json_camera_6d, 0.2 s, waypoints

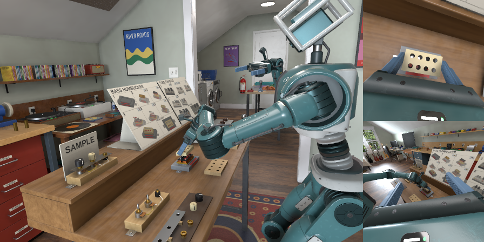R 316 -247 1169, -88 27 -38, -46 -31 84, 110. L 15 128 1097, -44 78 45, 40 -28 87, 92. Base. Camera 458, -5 -97 -23
{"right": {"position": [0.316, -0.247, 1.169], "rotation": [-0.108, -0.913, -0.394, -0.455, -0.307, 0.836], "gripper": 0.110}, "left": {"position": [0.015, 0.128, 1.097], "rotation": [-0.806, -0.560, 0.191, 0.400, -0.277, 0.874], "gripper": 0.092}, "base": [0.000, 0.000, 0.000]}

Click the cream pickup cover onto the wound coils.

{"right": {"position": [0.316, -0.247, 1.169], "rotation": [-0.108, -0.913, -0.394, -0.455, -0.307, 0.836], "gripper": 0.110}, "left": {"position": [0.014, 0.135, 1.097], "rotation": [-0.806, -0.560, 0.190, 0.398, -0.277, 0.874], "gripper": 0.082}, "base": [0.000, 0.000, 0.000]}
